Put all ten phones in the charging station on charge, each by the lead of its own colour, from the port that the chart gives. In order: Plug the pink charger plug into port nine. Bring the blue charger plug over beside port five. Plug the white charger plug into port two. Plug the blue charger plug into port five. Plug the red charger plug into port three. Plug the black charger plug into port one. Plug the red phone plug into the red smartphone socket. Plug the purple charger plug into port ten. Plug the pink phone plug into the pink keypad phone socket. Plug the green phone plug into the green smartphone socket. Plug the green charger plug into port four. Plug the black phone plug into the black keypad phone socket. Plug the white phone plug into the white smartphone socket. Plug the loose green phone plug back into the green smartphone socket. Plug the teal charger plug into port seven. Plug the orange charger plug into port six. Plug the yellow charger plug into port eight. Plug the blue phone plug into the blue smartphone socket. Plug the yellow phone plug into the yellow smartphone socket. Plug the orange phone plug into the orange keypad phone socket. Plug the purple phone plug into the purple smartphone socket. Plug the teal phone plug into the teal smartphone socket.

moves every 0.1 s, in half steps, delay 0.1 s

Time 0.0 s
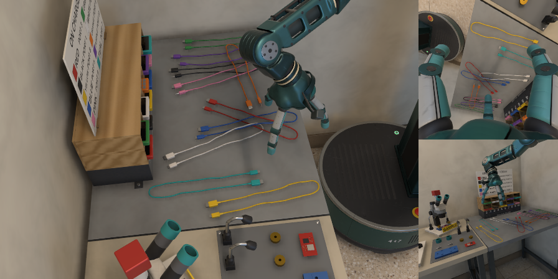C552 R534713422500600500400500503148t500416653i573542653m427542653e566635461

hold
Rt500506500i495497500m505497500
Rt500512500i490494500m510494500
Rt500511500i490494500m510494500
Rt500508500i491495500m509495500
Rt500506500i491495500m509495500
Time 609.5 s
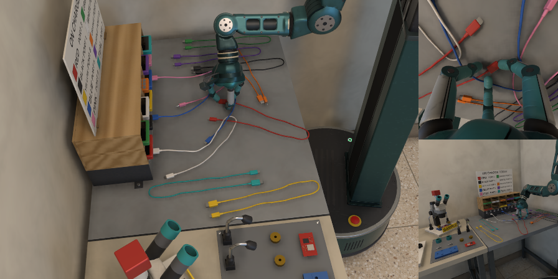C552 R498766492493600502483497598032t500478652i526515652m482511653e564702510

Ri502501501
Ri502501501
hold
Ri501500502
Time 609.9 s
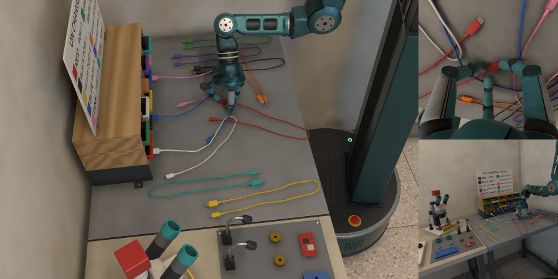C552 R498766492493600502483497598033t500478653i528516652m482511653e564702510

Ri500500502
Ri499499502
Ri498499501
Ri498499500
Ri498499499
hold
Ri498499498
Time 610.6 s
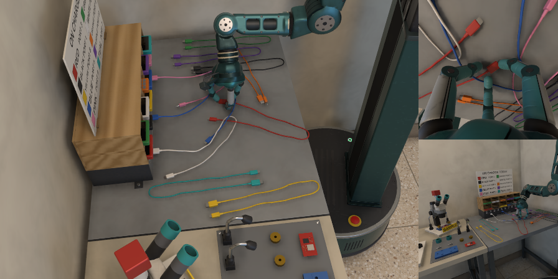C552 R498766492493600502483497598033t500478653i527516653m482511653e564702510

R504508499
hold
Ri497498500
Ri497498501m499501500
Ri496497501
Ri495497501
R504508499t500508500i496498501m505497500
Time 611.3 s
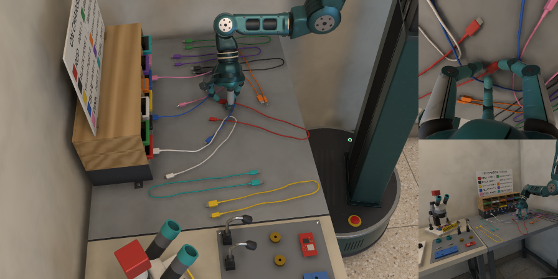C552 R497766492493600502483497598032t500478653i526515652m481511652e564702510

Rt500506501i497498501
Rt500506501i498499501m505497501
Rt500508500m505497501
R506510500499500496500t500507499m505497500
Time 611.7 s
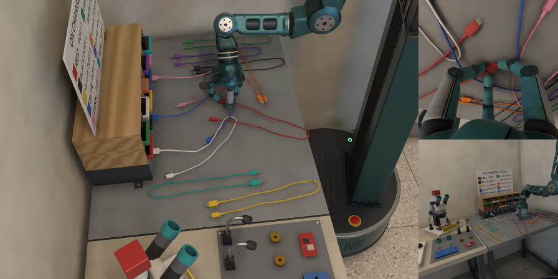C552 R497766492492600502483497598021t500487654i526515653m487507654e564702510

Rt500507498m506497499
Rt500509497m505497499
Rt500511495m507496498
Rt500513494i498499500m507496497
Rt500513493m508495496
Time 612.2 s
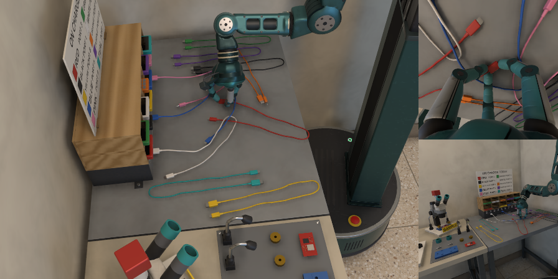C552 R498766492493600502483497598018t500491653i527516653m491505654e564702510

Rt500514493m509495495
hold
hold
R502504501502500501500
R504496499503500503500
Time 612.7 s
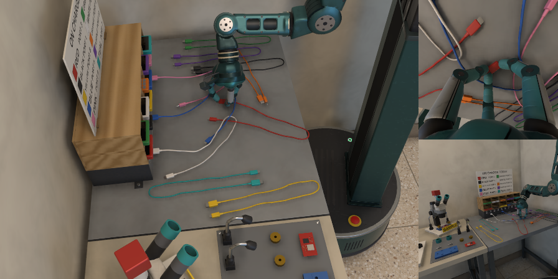C552 R498766492493600502483497598017t500492653i527516653m491505654e565702510

R504484499505500512500t500499500m503499499
R502474499505500518500t500498500m505497498
R504480499504500514500t500497500m508496496
Rt500500499m509495495
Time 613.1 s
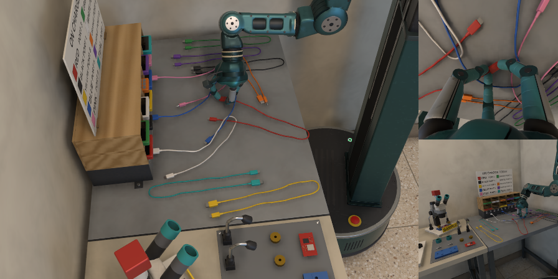C552 R498762492483598506484491598016t500489653i525514653m491505654e571703509

Rt500502498m509495495
Rt500506498m509495495
hold
R500500500
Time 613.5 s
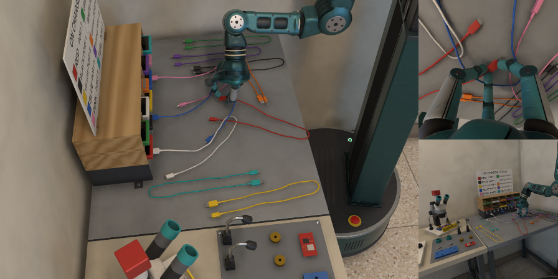C552 R498762492483598506483491598015t500489653i525514653m492504653e571703509

Rt500503499i494496500m500500499
Rt500505498i495497501m501500499
Rt500507498i495497501
Rt500509497i495497501m504498498
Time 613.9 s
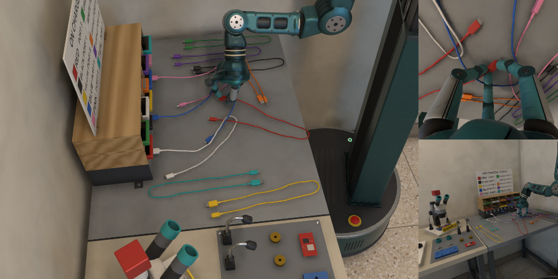C552 R498762492483598506483491598014t500490653i522513655m491505653e571703509

Rt500510496m506497497
Rt500510495i494497500m507496496
Rt500510494i493496499m509495496
hold
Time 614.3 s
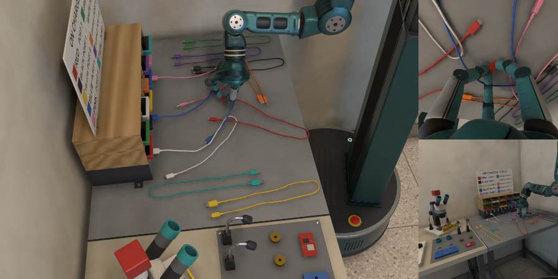C552 R498762492483598506483491598012t500492653i521512657m491505653e571703509

hold
hold
R492472492499498510500t500500499m503498498
R483446481500494521500m504497497
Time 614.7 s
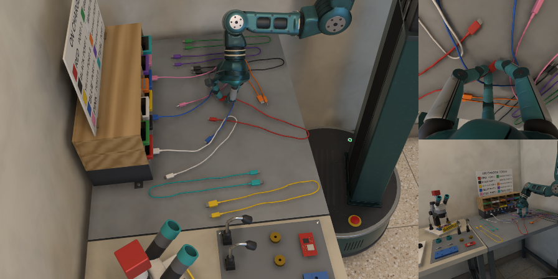C552 R498760491480598506483491598012t500491653i521512657m491505653e572703509

R465436461502486538500m506496496
R449442444502480551500t500503499m508496495
R438448433503476557500t500504499m509495495
R433452429505476557500t500506499m508495496
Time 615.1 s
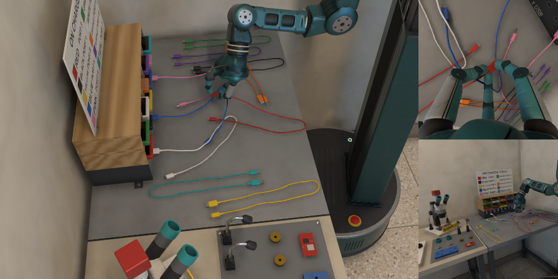C552 R489748483454589503476484596012t500490653i520512657m491505653e576703509

R433456429505478557500
R433456429507478558500
R433458429507480556500
R430458430508482552500t500502498m503499499
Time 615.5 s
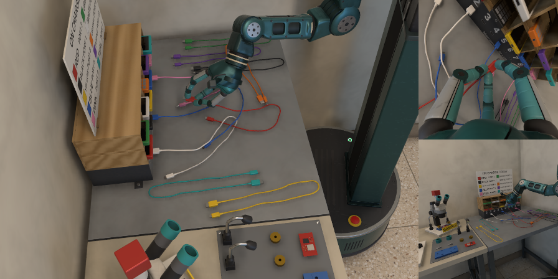C552 R474738467422562497471468590012t500491654i520512657m491505653e574703508

R429462436508484544500t500502497m504498498
R428468444507488535500t500503496m505497498
R437478459506494523500t500505496m507496497
R450488478503498511500t500507496m508495496
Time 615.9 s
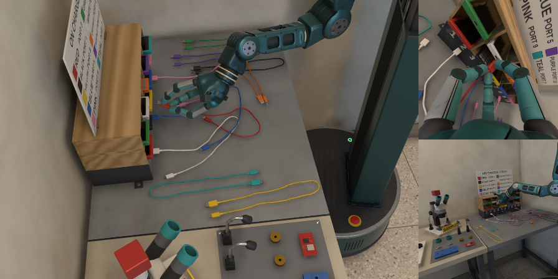C552 R458730454408537491474455585012t500490652i520511657m491505653e565702503

R471494492t500508497m509495495
R490498499
hold
hold
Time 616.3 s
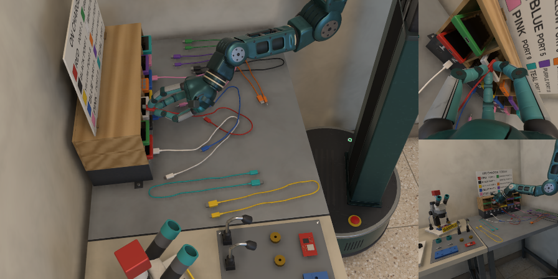C552 R453728452407534491475453585008t500491652i516510656m492505653e562701501

hold
hold
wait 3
R504494501501500502500
R506490502
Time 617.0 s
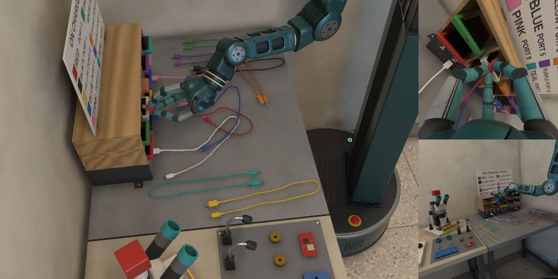C552 R453728452407534491475453585008t500491652i516509656m492505653e562701502

R498490501
R487492501
R490490499
R496488499
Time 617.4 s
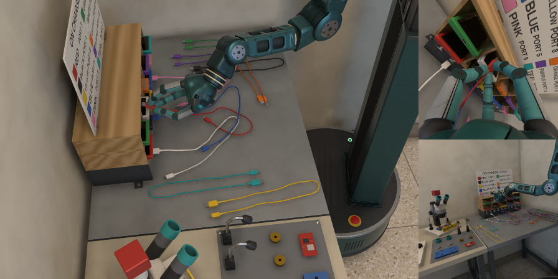C552 R452726452406533491475453585008t500491652i516509656m492505653e561701501

R502486501
R504486501
R504486501t500501501m502499499
R502486501t500502501m502499498
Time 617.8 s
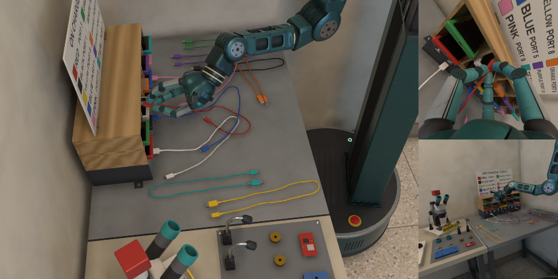C552 R453724452406534491475453585007t500491652i515509655m492505653e561701501

R500486500t500503501m504498497
R500488500t500505499m506497496
R500492500t500505498m507496496
R500494500t500505496m509495495
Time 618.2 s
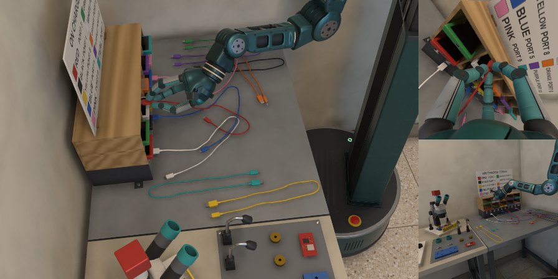C552 R453721452406534491475453584008t500491654i515509655m491505653e561701501

hold
hold
hold
Rt500498501m498501501
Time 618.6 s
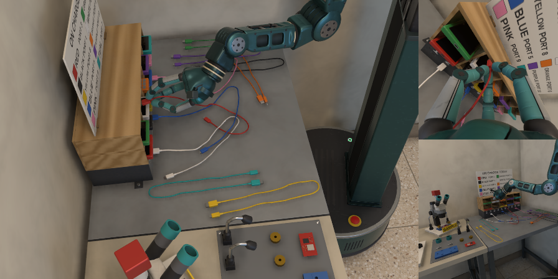C552 R453720452406534491475453585003t500494652i515509655m494503651e561701501

hold
hold
hold
Rt500499500
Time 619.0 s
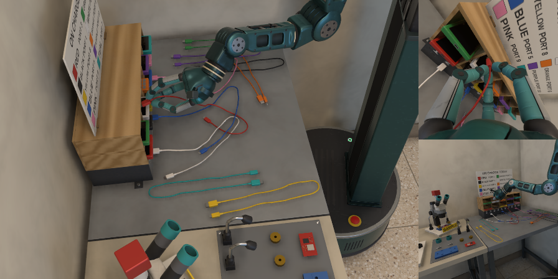C552 R453720452406533491475453585006t500492653i515509655m493504652e561701501

hold
hold
Rt500501500
hold
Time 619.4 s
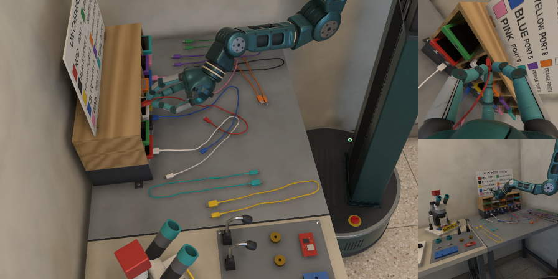C552 R453720452406534491475453585007t500491653i515509655m492504652e561701501

Ri492496497
hold
Rt500501499
Ri495497498
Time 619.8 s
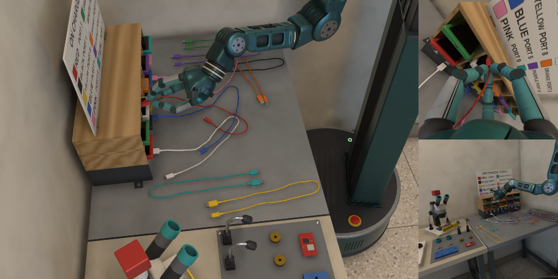C552 R453720452406534491475453585003t500491653i510506654m492505652e561701501

Rt500502499i493496497
Ri491495496m501499500
Rt500503499i491495495m502499500
Ri491495495m503498500
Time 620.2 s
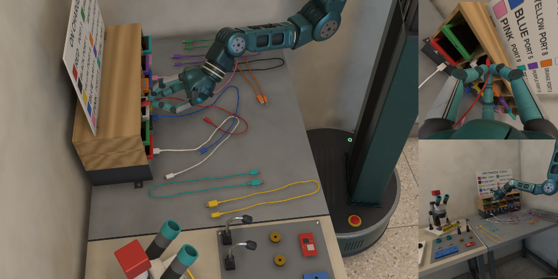C552 R453720452406533491475453585002t500491653i508505653m492505653e561701501

Rt500504498m504498499
hold
hold
R504502501
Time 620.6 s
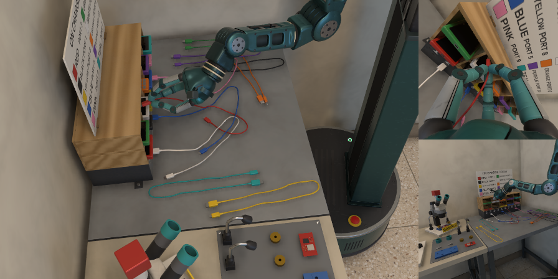C552 R453720452406533491475453585001t500491653i508505653m492505653e561701501

R508506500
hold
hold
hold
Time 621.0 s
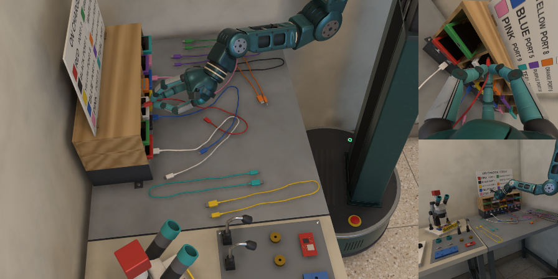C552 R454721452406534491475453585001t500491653i508505653m492505653e562701502

hold
R516518502501498498500
R531538507
R529560508498496501500
R517574505496496505500
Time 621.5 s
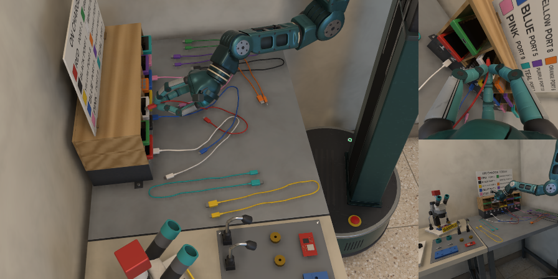C552 R458728453406534489473453584001t500491653i508505653m492505653e566702504

R507582504496498505500
R501584502496498505500
R499584504499502504500
R497580503501504502500
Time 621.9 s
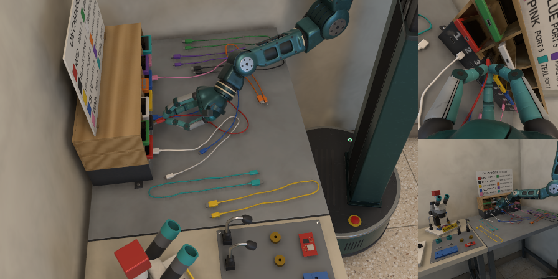C552 R459744454405530488474454585001t500491653i508505653m492504653e566702504

R495572503504504501500
R491558502504502499500
R494534500
R498512501501500498500
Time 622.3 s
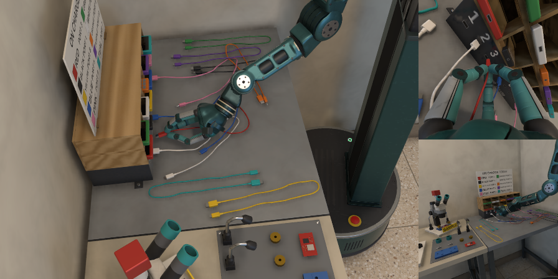C552 R458758454405530491477452585001t500491653i508505653m492504653e560701501

hold
hold
hold
hold
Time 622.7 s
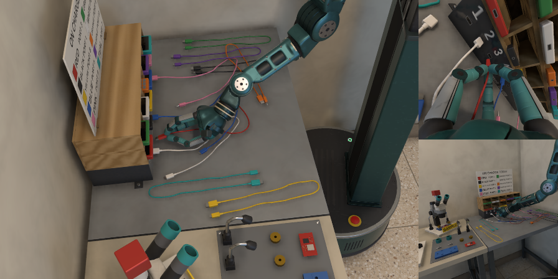C552 R458758455405530491477452585001t500491653i508505653m492504653e560701501

hold
hold
hold
hold
hold
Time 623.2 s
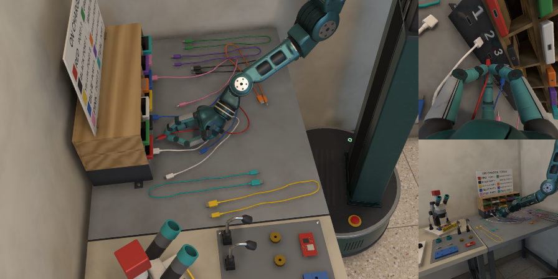C552 R458758455405530491477452585001t500491653i508505653m492504653e560701501

R501502498502500486500
R501506496501500473500
R500506500503500468500
R500508500503500468500
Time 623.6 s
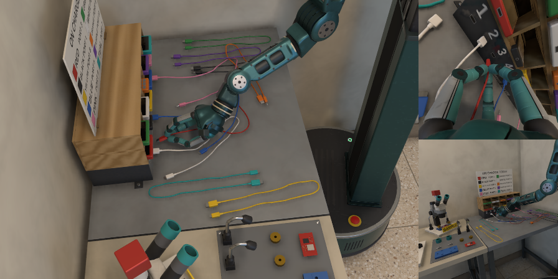C552 R458760454411544491469455584001t500491653i508505653m492504653e559701500

R499508502503500468500
R500508500502500469500
R500508500501500482500
R502508501
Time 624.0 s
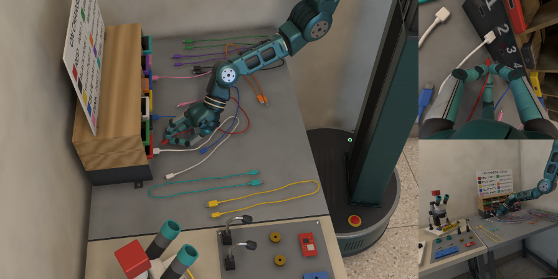C552 R458762454422561492461461583001t500491653i508505653m492504653e554699499

R504508501501500498500
R502508501
R502508499
R502508501
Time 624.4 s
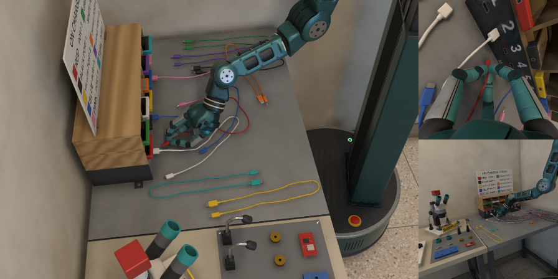C552 R459764454422562492461461583001t500491653i508505653m492504653e554699499

R502510501
R502510501
Rt500501500i499500499m501500499
R500502500t500502499m500500498
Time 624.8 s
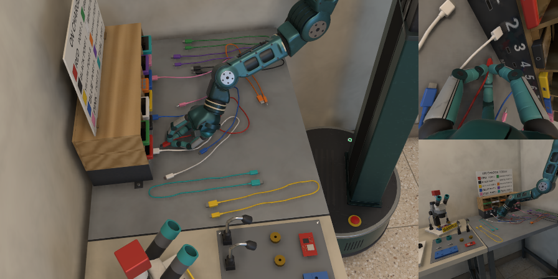C552 R459765454422562492461461583002t500490653i508505653m492505654e554699499

R500494500t500503499i498499498
R500486500t500505498i496498498
Ri495497497m501499499
R500494500t500505497i494497497m502499500
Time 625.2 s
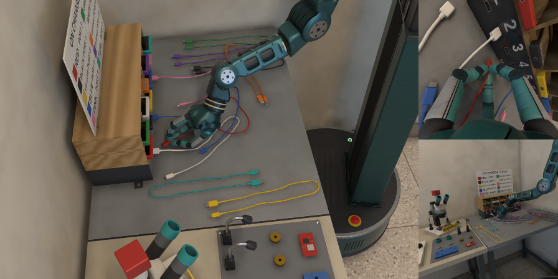C552 R459763454422562492461461583002t500492653i508505653m491505652e554699499

hold
hold
R498500499499500502500
R496498499499500512500
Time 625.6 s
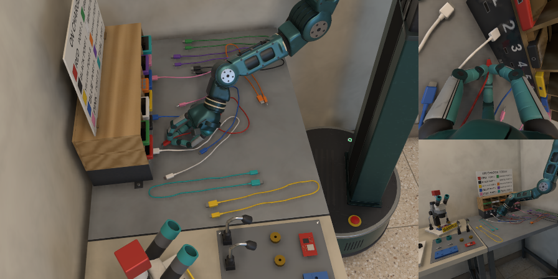C552 R459763454421561492461460583002t500491652i508505652m492505653e555699499

R496496499498500522500
R498494499498500529500
R496492499498500531500
R496492499498500529500
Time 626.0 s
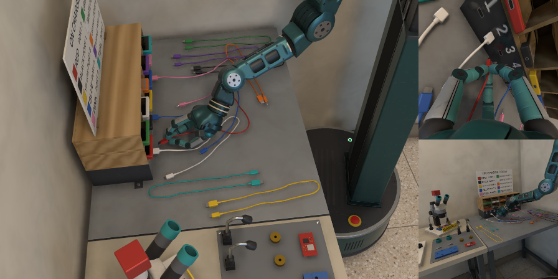C552 R458762454411546491469455584002t500491652i508505652m492505653e558700500

R494494500497502526500
R498498501498502516500
R499498502500500506500
R500498500
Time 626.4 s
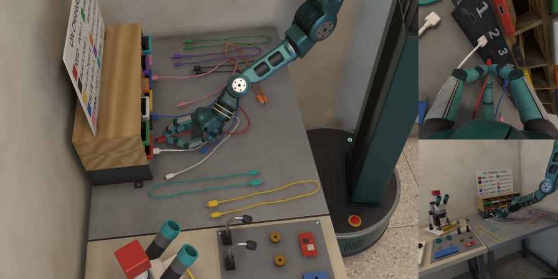C552 R457760454406534491475453585002t500491652i508505652m492505653e558700500

hold
hold
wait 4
R499502496510506507500
R500500492520512512500
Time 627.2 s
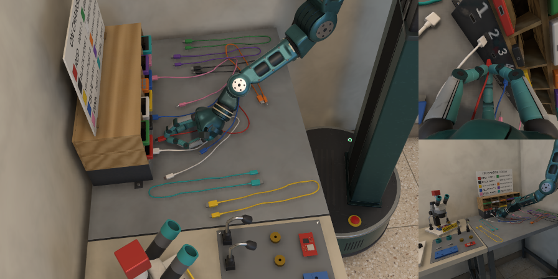C552 R457760454406534492475452584002t500491652i508505652m492505653e558700499

R498498491519514514500
R498498493516510511500
R500500494512508508500
R499500496510508507500
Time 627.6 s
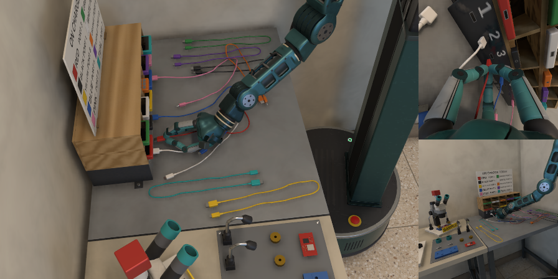C552 R457760453403526504487439578002t500491652i508505652m492505653e556699495

R500498494510506507500
R497498495507504504500
R492498498
R492500500
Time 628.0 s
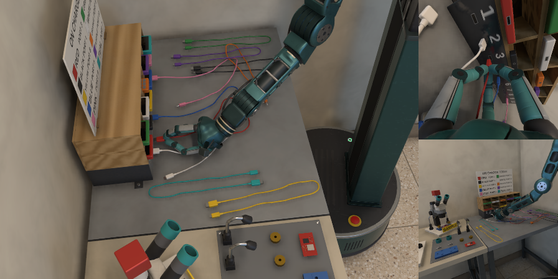C552 R456760452403521509492434575002t500492652i508505652m491505653e554698492

R492500500
R494500500
R496500501
hold
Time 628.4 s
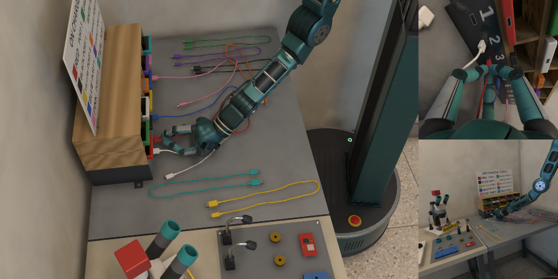C552 R455760452403522509492434575002t500492652i508505652m491505653e553697491

R498500499
hold
R498498501
R498498501
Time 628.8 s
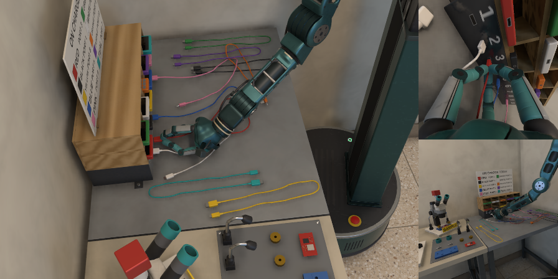C552 R455760452403522509492434575002t500492652i508505652m491505653e553697491

R496498499
hold
R496500499
R494500500
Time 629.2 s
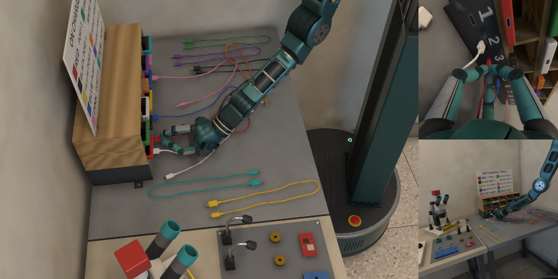C552 R454759452403522509492434575002t500492652i508505652m491505653e553697491

R494500500
hold
Rt500500501i499499500m502499499
Rm504498499
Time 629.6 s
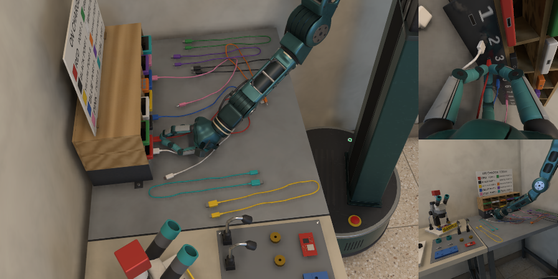C552 R454760452403522509492434575002t500491652i508505652m491505653e552697491

Ri498499500m505497498
Rt500501500i497498500m506497498
Rt500502499i496497499m506496497
Rt500503498i495497498m507496496
